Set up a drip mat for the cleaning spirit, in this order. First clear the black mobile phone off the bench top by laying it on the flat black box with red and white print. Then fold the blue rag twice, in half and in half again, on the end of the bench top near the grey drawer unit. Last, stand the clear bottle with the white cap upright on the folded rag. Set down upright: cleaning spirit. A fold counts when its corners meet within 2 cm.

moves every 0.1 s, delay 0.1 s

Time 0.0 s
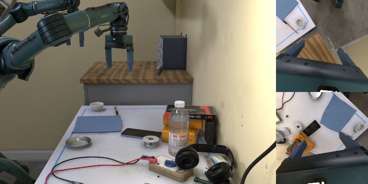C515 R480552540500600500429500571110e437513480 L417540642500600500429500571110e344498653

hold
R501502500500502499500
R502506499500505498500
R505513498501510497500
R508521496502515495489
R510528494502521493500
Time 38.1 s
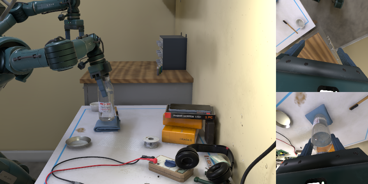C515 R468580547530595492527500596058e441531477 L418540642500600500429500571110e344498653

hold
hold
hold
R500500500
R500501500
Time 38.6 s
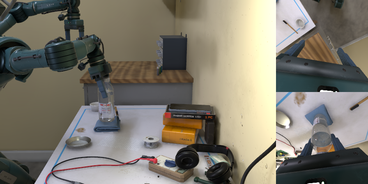C515 R468581547530595492526500596058e441531477 L418540642500600500429500571110e344498653

R499502500
R499503501
R500503500
R500503500
R499503500
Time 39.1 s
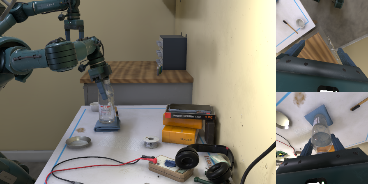C515 R468583547529595492526500596058e441532477 L418540642500600500429500571110e344498653

R499503500
R500503500
R500503500
R500504500
R500505500
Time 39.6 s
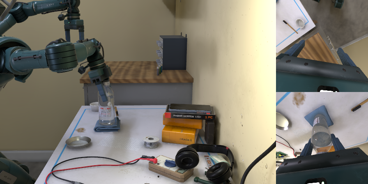C515 R468585547530595492526500596057e441532477 L417540642500600500429500571110e344498653

R500498500
hold
hold
hold
hold
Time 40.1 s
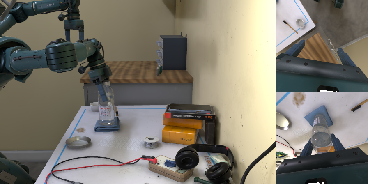C515 R468584547529595492526500596057e441532477 L417540642500600500429500571110e344498653

hold
R500501500500500500530
hold
hold
hold
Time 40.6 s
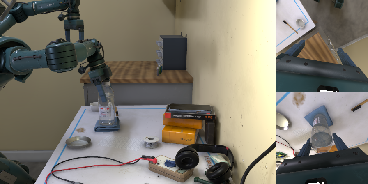C515 R468585547530595492527500596073e441532477 L417540642500600500429500571110e344498653

hold
hold
hold
hold
hold
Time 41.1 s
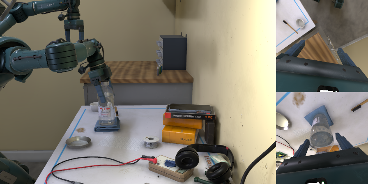C515 R468585547530595492526500596088e441532477 L417540642500600500429500571110e344498653

R499496500
R497491501
R495484501
R494477501
R492468502
